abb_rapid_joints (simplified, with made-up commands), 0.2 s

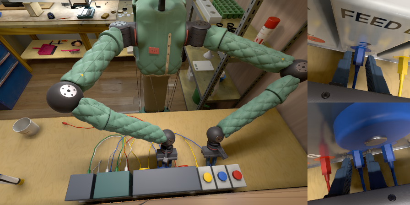R joints 99 20 -128 108 -135 59 -70, 782 7 1025, 57 0 -82, 1 -100 0, 25. L joints 94 51 -124 115 -142 53 -91, 778 270 1025, 57 0 -82, 1 -100 1, 25. Torso joints 892. Base. Camera 928 -90 1909, -57 4 -82, 5 100 2
T_ROB_R: MoveAbsJ [98.6,19.5,-128.2,107.6,-134.9,59.0,-70.4], v10, fine, tool0;
T_ROB_R: g_MoveTo 24.7;
T_ROB_L: MoveAbsJ [94.5,51.4,-123.9,114.6,-141.9,53.1,-91.1], v10, fine, tool0;
T_ROB_L: g_MoveTo 24.7;
Set_torso [892.4];
Set_base [0.0,0.0,0.0];

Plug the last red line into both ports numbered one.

T_ROB_R: MoveAbsJ [100.0,20.7,-127.6,110.1,-134.2,60.4,-69.4], v100, fine, tool0;
T_ROB_L: MoveAbsJ [95.8,52.2,-123.4,116.8,-140.8,54.9,-91.0], v100, fine, tool0;
Set_base [0.3,0.0,0.0];
